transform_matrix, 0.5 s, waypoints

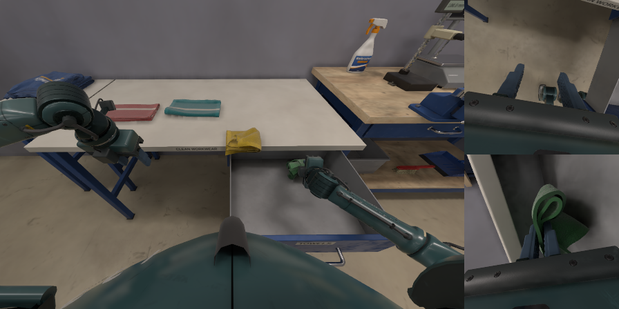R 528 -307 765, 82 -23 -52, -54 1 -84, 10. L 404 276 924, 27 0 -96, -2 -100 0, 57. Base. Head 0 46. Camera 110 0 1254, 70 0 -72, 0 -100 0
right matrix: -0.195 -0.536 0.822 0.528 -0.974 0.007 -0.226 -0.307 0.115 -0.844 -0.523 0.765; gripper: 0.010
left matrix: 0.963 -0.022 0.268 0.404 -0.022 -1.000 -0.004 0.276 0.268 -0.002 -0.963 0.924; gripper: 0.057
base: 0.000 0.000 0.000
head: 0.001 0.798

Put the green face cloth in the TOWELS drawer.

right matrix: -0.186 -0.591 0.785 0.501 -0.974 0.007 -0.226 -0.360 0.128 -0.807 -0.577 0.722; gripper: 0.006
head: -0.001 0.798
